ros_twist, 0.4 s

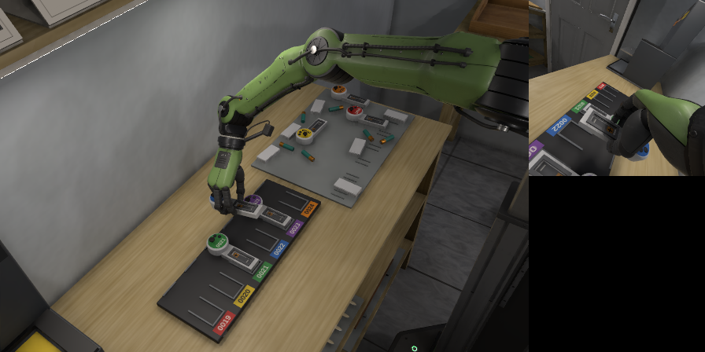R 159 -654 115, 2 16 -99, 99 12 4, 29, tips 15 24 124, 24 67 125, 6 68 125, -10 44 55. Base. Camera 690 -133 918, -56 -45 -70, -58 81 -5

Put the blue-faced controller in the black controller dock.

twist: {linear: {x: 0.000, y: 0.000, z: 0.002}, angular: {x: 0.00, y: 0.00, z: 0.00}}
gripper: {position: 0.014}
thumb: {thumb_x: 0.000, thumb_y: 0.000, thumb_z: 0.000}
index: {index_x: 0.000, index_y: 0.000, index_z: 0.000}
middle: {middle_x: 0.000, middle_y: 0.000, middle_z: 0.000}
ring: {ring_x: 0.000, ring_y: 0.000, ring_z: 0.000}
cmd_vel: {linear: {x: 0.000, y: 0.000}, angular: {z: 0.000}}
